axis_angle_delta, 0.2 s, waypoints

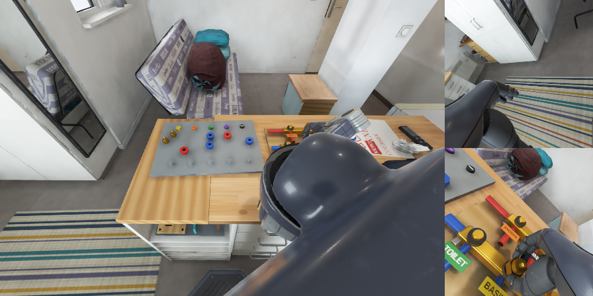R 193 -728 986, -1 0 -100, 82 -57 0, 24, tips 16 28 124, 23 67 124, 6 67 124, -10 40 62, -21 40 56. L 422 329 1065, 0 0 -100, -100 0 0, 96, tips 15 12 123, 21 -106 124, 4 -106 125, -13 -107 122, -28 -104 102. Base. Head -45 48. Camera 87 -57 1550, 47 -47 -74, -71 -71 0

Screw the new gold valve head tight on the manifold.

right position: 0.1 0.0 0.0; rotation: 0.00 0.00 -1.00 27.5; gripper: 0.8; thumb: 0.1 1.4 -0.4; index: 0.0 -0.5 -0.1; middle: 0.1 -0.5 -0.2; ring: 0.0 0.0 -0.3; little: 0.0 0.0 -0.2
left position: 0.0 0.0 0.0; rotation: -0.87 0.48 -0.04 0.1
base: 0.0 0.0 0.0
